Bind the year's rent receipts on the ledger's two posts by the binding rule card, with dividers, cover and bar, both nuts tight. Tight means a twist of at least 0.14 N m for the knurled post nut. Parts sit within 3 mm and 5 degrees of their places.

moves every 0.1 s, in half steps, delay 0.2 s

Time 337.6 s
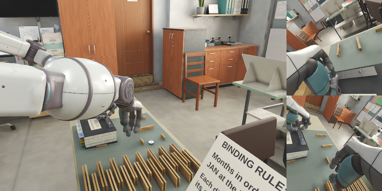C521 R485605433496600507546496589014t521541653i533575654m509575654e428519309 L448624500504600505429506429011t525464633i526420635m509446593e340544550

L500500500499518501500t499500500i499500500
L500500500499546501500t500493498i501505497m500500498
L501500501499562499500t501486496i502511494m500501496
L500498500499566499500t502483493i503515492
L501498499499562499500t502485494m500500496
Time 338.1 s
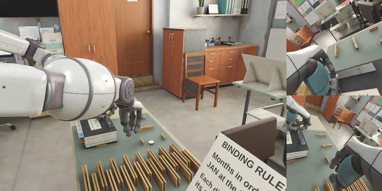C521 R485605433496600507546496589014t521541653i533575654m509575654e428519309 L449624500504600504420506441011t524466633i526423635m509446593e337540552

L503498497496562499500t502484494i503516493m500500496
L503498497496562499500m500500496
L501498499496560499500m500500496
L501498499499558499500m500500496
L500498497499554499500
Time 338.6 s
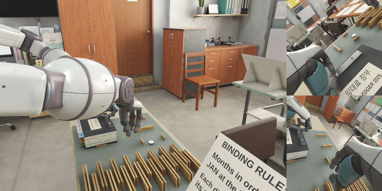C521 R485605433496600507545496589014t521541653i533575654m509575654e428519309 L449624500505600502400506492007t523463633i527425635m509446586e330529558

L500498497497550500500m500500496
L500500497497546500500e517476502
L500498497499544499500
L500498497500542500500m500498498
L500500497499542501500
